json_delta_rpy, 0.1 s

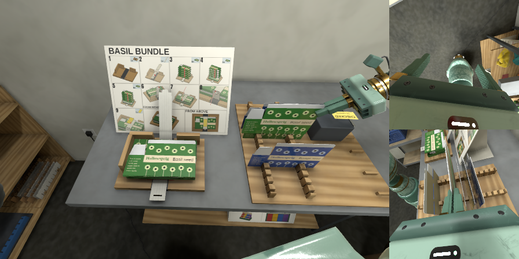R 403 -467 172, 23 75 -62, 96 -29 0, 2. L 309 585 102, -6 -5 -100, 67 -74 0, 110. Base. Head -15 50. Camera 134 -20 537, 62 -17 -77, -26 -97 0

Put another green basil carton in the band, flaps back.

{"right": {"position": {"x": 5.2, "y": 18.4, "z": 20.3}, "grip": 0.00}}
